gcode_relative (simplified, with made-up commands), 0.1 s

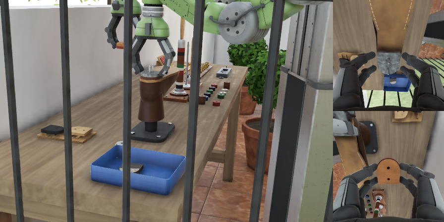R 433 -201 1047, 0 0 -100, 95 -32 0, 46, tips 18 -31 146, 18 31 146, -18 32 146, -18 -32 146. L 350 -56 994, 0 0 -100, -95 33 0, 58, tips 19 37 147, 18 -37 147, -18 -37 147, -18 37 147. Base. Camera 375 1065 1195, -6 -96 -28, -100 5 4

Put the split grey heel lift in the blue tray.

T1 G91 G1 X0.0 Y0.0 Z0.0 A0.0 B0.0 C0.0 S31.4
T2 G91 G1 X0.7 Y0.2 Z-1.9 A0.0 B0.0 C0.0 S49.4
T2 M100 (thumb) 0.0 -1.4 0.0
T2 M100 (index) 0.0 1.4 0.0
T2 M100 (middle) 0.0 1.4 0.0
T2 M100 (ring) 0.0 -1.4 0.0
